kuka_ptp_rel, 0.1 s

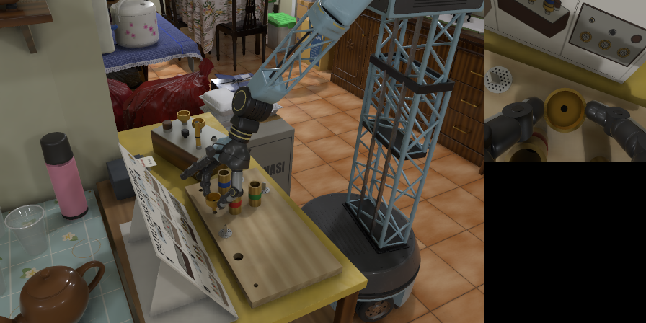R joints -61 85 -37 99 141 30 -16, 687 337 882, 42 14 -89, 46 -88 8, 40, tips 0 -33 176, 30 110 169, 0 30 178, -30 109 168. Torso joints 849. Camera 828 1239 1595, -20 -81 -55, -97 24 -1

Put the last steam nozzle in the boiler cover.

PTP_REL {A1 0.11, A2 -2.22, A3 -0.16, A4 1.99, A5 -0.85, A6 -0.23, A7 0.43}
GRIP(25.0)
SET_ring({ring_x 0.0, ring_y -2.7, ring_z 1.6})
